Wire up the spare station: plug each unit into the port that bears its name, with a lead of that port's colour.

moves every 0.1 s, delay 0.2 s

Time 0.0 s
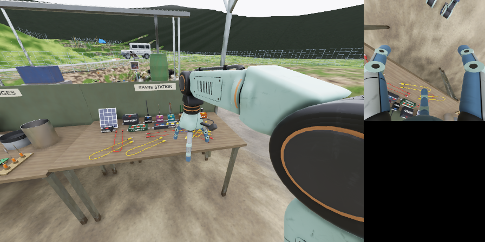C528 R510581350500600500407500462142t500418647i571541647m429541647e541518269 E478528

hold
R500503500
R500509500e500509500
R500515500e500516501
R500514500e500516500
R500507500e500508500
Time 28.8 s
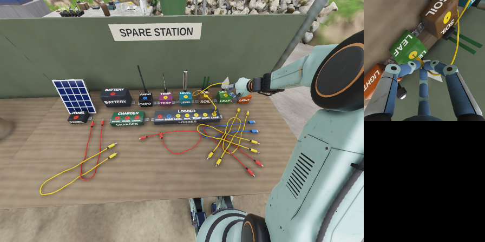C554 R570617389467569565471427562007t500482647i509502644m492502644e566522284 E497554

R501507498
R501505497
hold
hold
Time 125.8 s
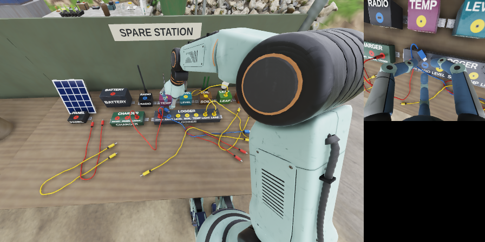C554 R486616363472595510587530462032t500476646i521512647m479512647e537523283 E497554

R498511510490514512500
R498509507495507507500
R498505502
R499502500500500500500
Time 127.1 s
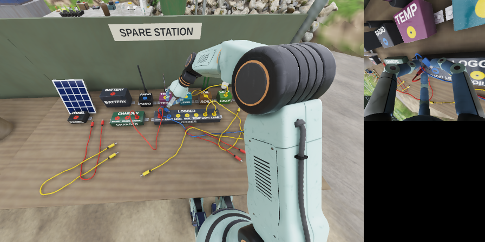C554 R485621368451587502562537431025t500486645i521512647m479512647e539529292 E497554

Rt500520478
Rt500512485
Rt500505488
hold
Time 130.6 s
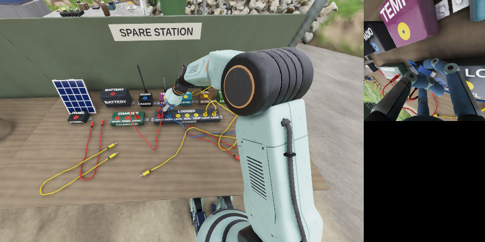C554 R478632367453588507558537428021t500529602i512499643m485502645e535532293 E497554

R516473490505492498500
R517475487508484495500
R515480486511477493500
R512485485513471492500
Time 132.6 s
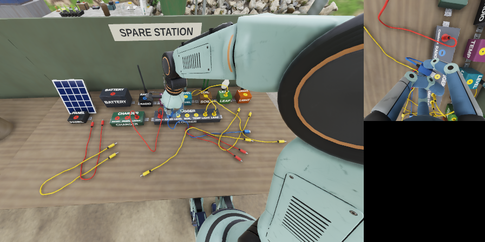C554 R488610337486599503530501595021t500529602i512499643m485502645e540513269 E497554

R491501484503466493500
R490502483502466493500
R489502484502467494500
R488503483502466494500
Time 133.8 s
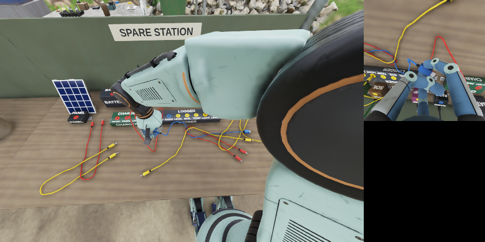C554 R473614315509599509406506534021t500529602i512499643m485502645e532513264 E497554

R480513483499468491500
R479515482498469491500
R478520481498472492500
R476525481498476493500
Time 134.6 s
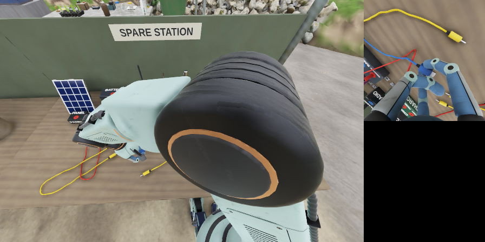C554 R456632300521596517413527458021t500529602i512499643m485502645e512522265 E497554

R498516499
hold
hold
R501501500t500500499
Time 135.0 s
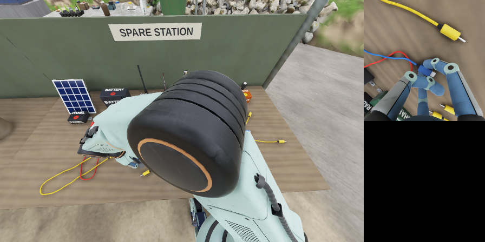C554 R453642298521596518413527458021t500529602i513499643m486502644e504527267 E497554

hold
Rt500499500i487497494m515498493
Rt500500501i495500498m506499498
Rt500499501i501501500m499501500
Rt500497501i502503500m497502500
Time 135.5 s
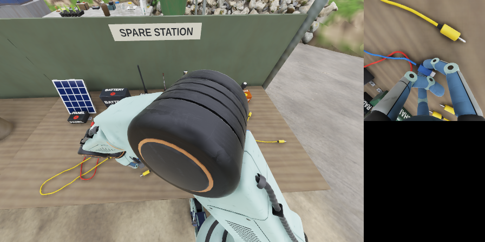C554 R453642298520596518413526457021t500528602i513498643m485501644e505527266 E497554

Rt500495501i503504500m495503500
Rt500474526i513512502m487511502
R499498502t500467535i515516504m485514503
R494489510t500470531i516518504m485515503
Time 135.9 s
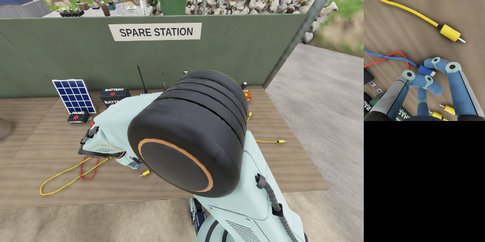C554 R453642298521596518413526457022t500524604i515500642m483502643e505527266 E497554

R488480520t500474519i514515504m489513502
R483472531t500483510i503507502m501503501
R482469539501499500500t500489505i493497500m509496500
R491469540508493502500t500495502i489493500m511493500
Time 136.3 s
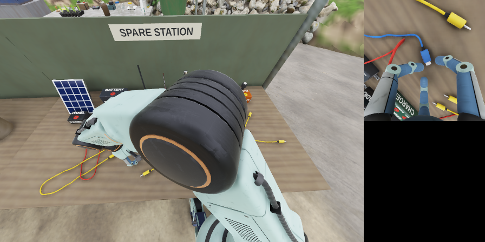C554 R449635304521596517413526457042t500486642i532518647m467518647e505527267 E497554

R502468538515486503500t500496502m508495500
R517468534517481501500t500497501
R530472529517480499500
R540477525515482497500
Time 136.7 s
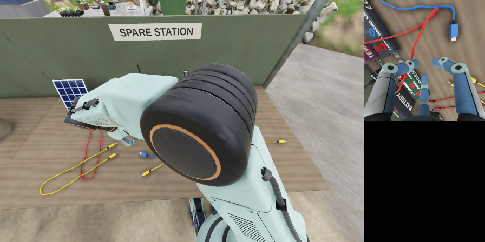C554 R447622321515593533419531449033t500477646i522513647m478513647e507527269 E497554

R547481522513485495500
R551485521511488494500
R552487519509490494500
R554489518507492494500
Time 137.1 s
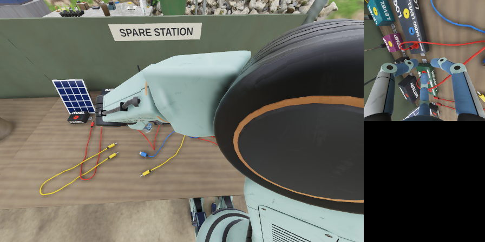C554 R464612333508584554436546438032t500476647i521512647m479512647e523516264 E497554

R555492517506494494500
R554494516505496494500
R555495516505498493500
R555497515504500493500
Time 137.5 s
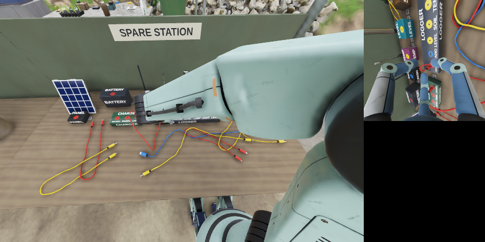C554 R488608341507577563448557436032t500476647i521512647m479512647e539510259 E497554

R556499515503501493500
R555501515503502493500
R557502515502503493500
R555503514501504493500
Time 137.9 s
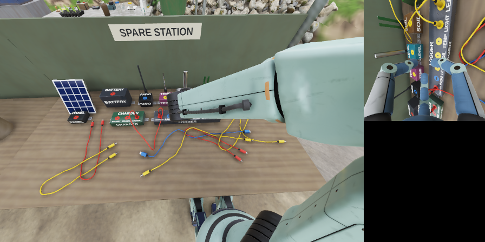C554 R512607348514573567454565439032t500476647i521512647m479512647e547507254 E497554

R555505514500505492500
R555507514500505492500
R554509514499505493500
R555512513498506494500
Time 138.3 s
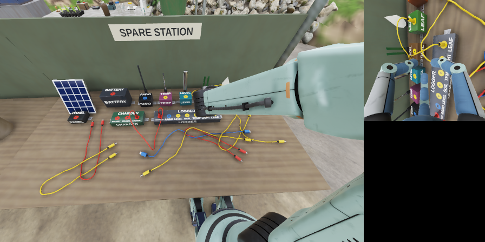C554 R537609354525570567458570442032t500476647i521512647m479512647e550507253 E497554

R555515513498507494500
R553518512497506494500
R551522511497505495500
R546527509498503497500
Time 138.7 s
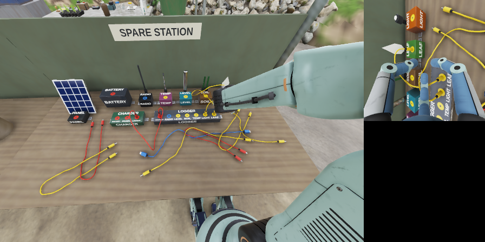C554 R561614359536569562460572443032t500476647i521512647m479512647e551508259 E497554

R539531507
R527530504
R515528502
R506518500
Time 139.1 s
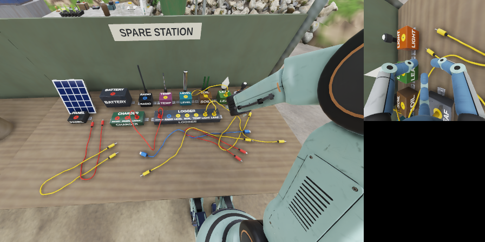C554 R580626362540570559460571442032t500476647i521512647m479512647e553513270 E497554

R502507500
R501502500
R500501500
R500501500
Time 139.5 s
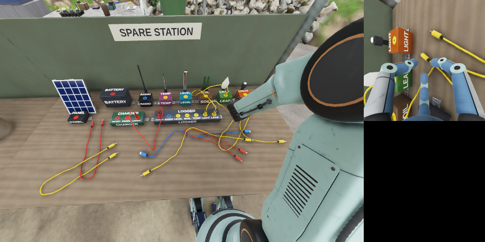C554 R582633363541570559460571443032t500476647i521512647m479512647e554517277 E497554

hold
hold
hold
R504506502501495499500t500505500i495497500m505497500
R508512505501490499500
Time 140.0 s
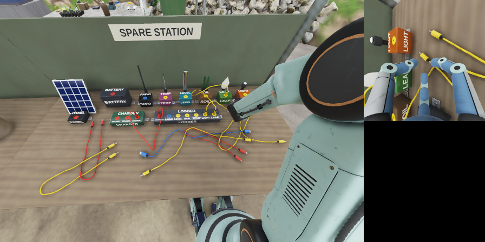C554 R583633363541570559460571443032t500476647i521512647m479512647e555517277 E497554

R508514509500493500500t500505500
R508513511t500507497i490494495m510495495
R505512509t500501500i498499499m502499499
R503511505i501501501m499500501
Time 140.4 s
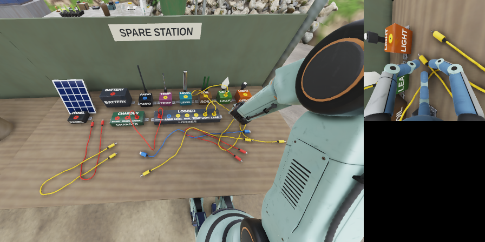C554 R585638365536569563466572439021t500482646i516509647m484509647e557519281 E497554

R501508502
R500504501m498501501
R500504501m498503501
Ri503504502m497504502
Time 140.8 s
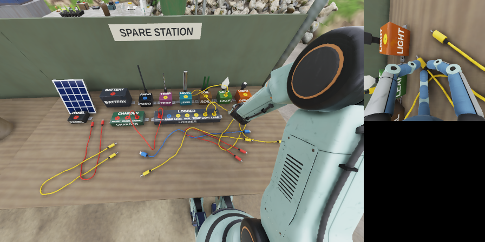C554 R587641367536569563466572440016t500482646i514506645m486506645e558522285 E497554

Ri503505502m497505502
Ri503506502m496506502
Ri490497499m511495498
Ri482492490m518492491
Ri483493491
Rm513496492
Ri487499494m512499494
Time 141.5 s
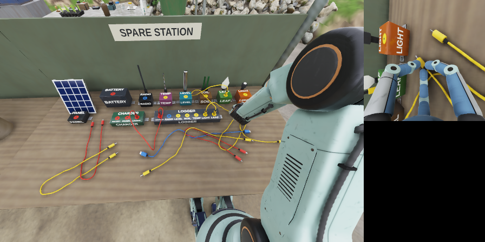C554 R586642367536569563466572440008t500482647i509503645m491503644e558523286 E497554

hold
hold
hold
hold
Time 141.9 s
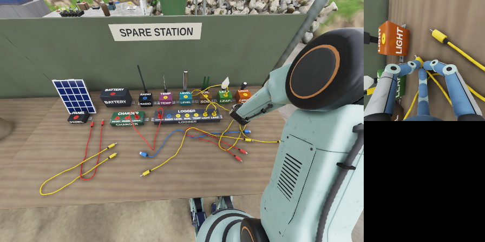C554 R587642367536569563466572440007t500482647i509501644m492501643e558523286 E497554

hold
R499484500
R497466499
R492454496503503503500
R488450494507507506500
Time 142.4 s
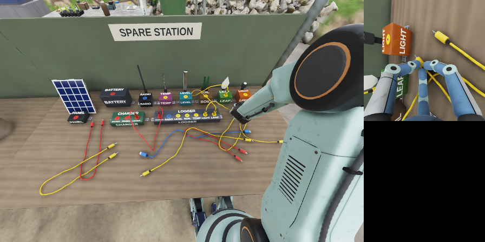C554 R586637367536569563466572440007t500482647i509501644m492501643e557521284 E497554

R483452490511512509500
R478456487514515513500
R475459484515517516500
R474464483513518518500
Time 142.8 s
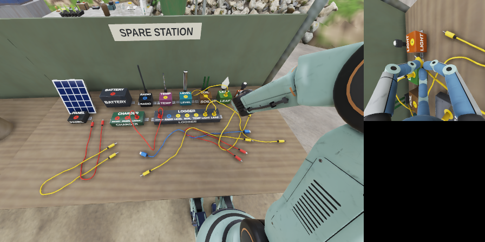C554 R580617364537565566451574454007t500482647i509501644m492501643e554512267 E497554

R472469481512518520500
R470472479512518522500
R470476478510518523500
R470479478508518524500
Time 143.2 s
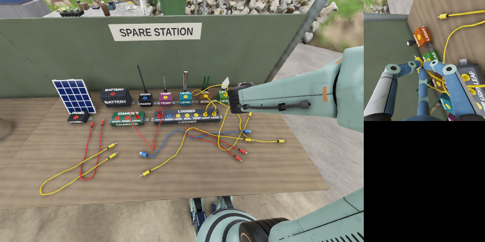C554 R568601356538562569423563486007t500482647i509501644m492501643e553506250 E497554

R470482477506518525500
R470485476505518526500
R470487475504518526500
R471490476501518526500
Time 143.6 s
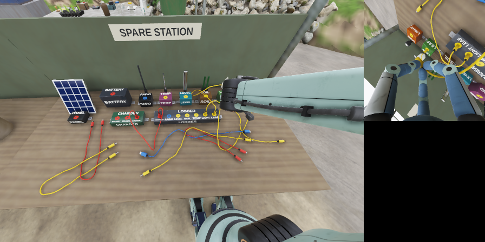C554 R555592346533567567406531516007t500482647i509501644m492501643e556503236 E497554

R470491475499518527500
R470494474497518526500
R472496474495519526500
R472498474492519526500
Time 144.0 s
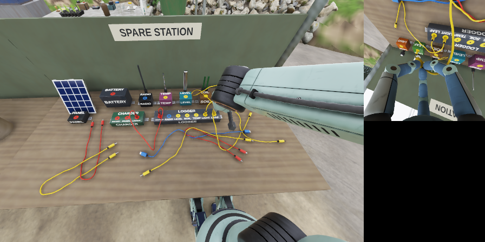C554 R542588335523577560410494542007t500482647i509501644m492501643e562503227 E497554

R472500474490519524500
R472501473488520523500
R473503473486521523500
R475506474485520521500
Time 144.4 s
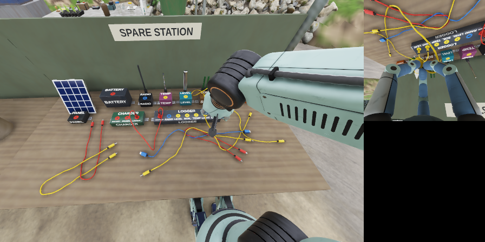C554 R530588322508589545433471568007t500482647i509501644m492501643e566504223 E497554

R475508475483520519500
R476510474480520517500
R477512474479520516500
R478514475478521514500
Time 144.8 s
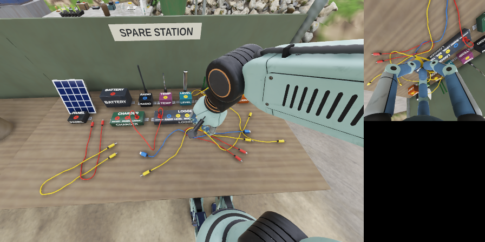C554 R518590310491597524467475591007t500482647i509501644m492501643e566504223 E497554

R479517476476521512500
R480519476475520511500
R481521477474520509500
R483522477473520507500
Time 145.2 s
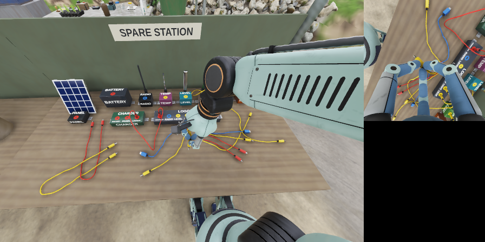C554 R508597298475597496499504600007t500482647i509501644m492501643e563504228 E497554

R484524478472519505500
R485526479472518504500
R486528481472517502500
R488531481472516501500
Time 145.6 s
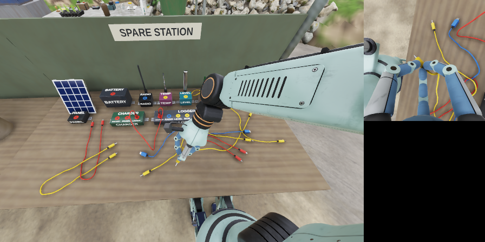C554 R501606287462587468526543587007t500482647i509501644m492501643e557504239 E497554

R489535481477513500500
R489540481482510499500
R490545483490505500500
R492546487
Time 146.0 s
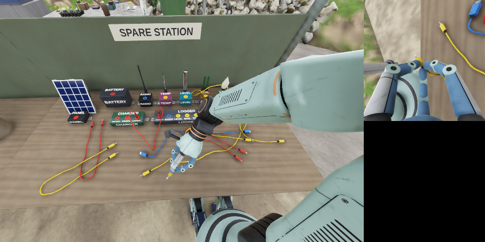C554 R495620278452570448542571557007t500482647i509501644m492501643e549508258 E497554

R496540491
R499530496
R500517499
hold
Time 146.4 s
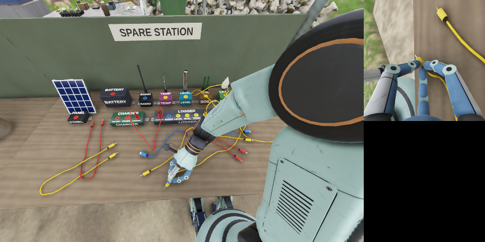C554 R492638272450567445543574552007t500482647i509501644m492501643e542516274 E497554

hold
hold
hold
Ri507508503m492509504
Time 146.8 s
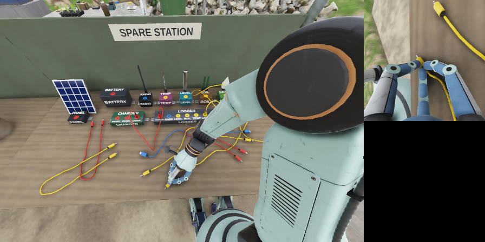C554 R492640272450567445543574552007t500482647i509501644m492501643e541518278 E497554

R500497501i509510503m490511504
R502485503i510510503m490511504
R504472505500502499500i505505501m495504501
R501462508503507499500i501500500m500499500
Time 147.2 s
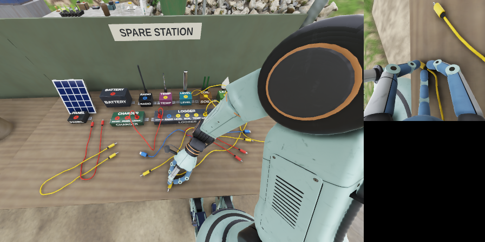C554 R492639273450567445543574552018t500482647i514508646m486509646e541518277 E497554

R493461511505513500500i498498499
R477472517503516500500
R464488522500515500500
R460505525497510499500i499499500
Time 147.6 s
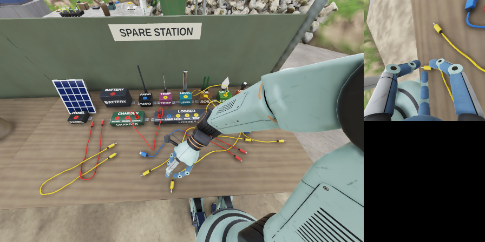C554 R490624278444570456551571549022t500482647i517510647m484510647e547510262 E497554

R463517522495506499500
R473523516496504500500
R486523508
R494516503
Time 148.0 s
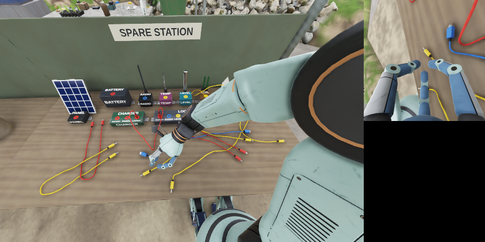C554 R474627287440570461558572538020t500482647i516509646m484509647e542512267 E497554

R498507501
R500503500
hold
hold
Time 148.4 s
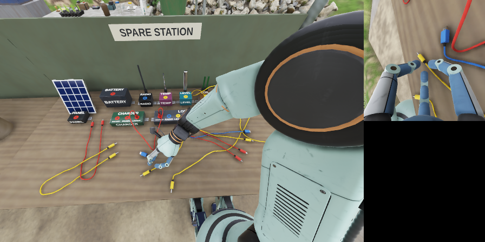C554 R472632288439569461558572538020t500482647i515509646m484509647e538517274 E497554

hold
R497506492500504500500
R495512484500507500500
R492513485500505500500
R489512490
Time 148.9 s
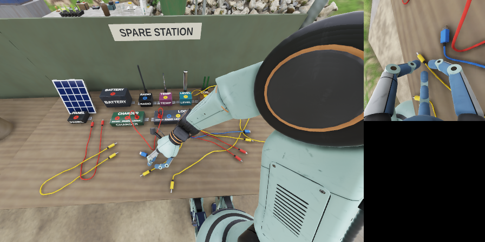C554 R471634287438569462559572536020t500482647i515509646m484509647e538517274 E497554

R491512495
R495511497
R498508499
R499506500
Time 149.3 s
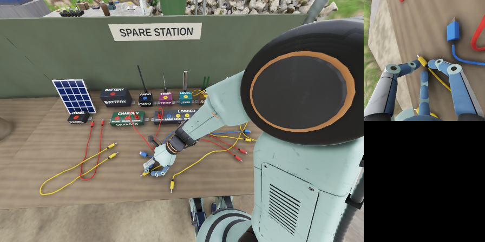C554 R467639282437569465561572534020t500482647i515509646m484509647e534518275 E497554

Ri501503501
Ri501505502m499505502
Ri501506502m499506502
Ri502507502m499507502
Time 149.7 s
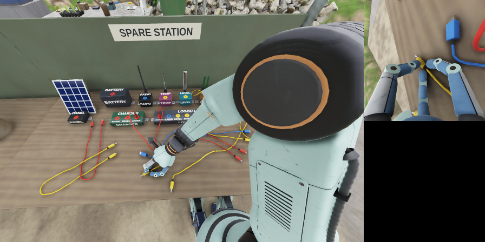C554 R467641282437569465560572534017t500482647i515505645m485504645e533520277 E497554

Ri489497499m511498499
Ri481493491m520494491
Ri483494491m518495491
Ri489498494m511499494
Ri489501495m510501495
hold
